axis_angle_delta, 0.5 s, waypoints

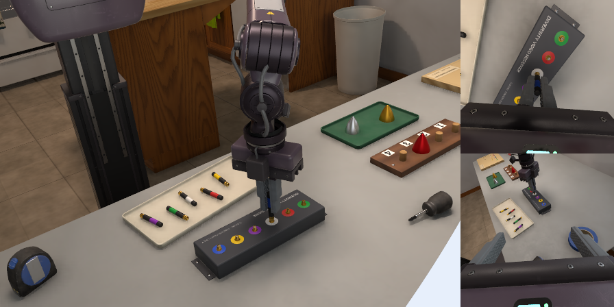R 496 -283 1075, 21 83 -52, 95 -31 -11, 110. L 594 149 872, 0 0 -100, 83 56 0, 9. Camera 1208 -174 1383, -80 34 -50, 44 89 -11

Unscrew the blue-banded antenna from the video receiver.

right position: 0.0 0.0 0.0; rotation: -0.60 -0.79 -0.15 0.1
left position: 0.0 0.1 -0.1; rotation: 0.00 0.00 1.00 61.5; gripper: 1.9
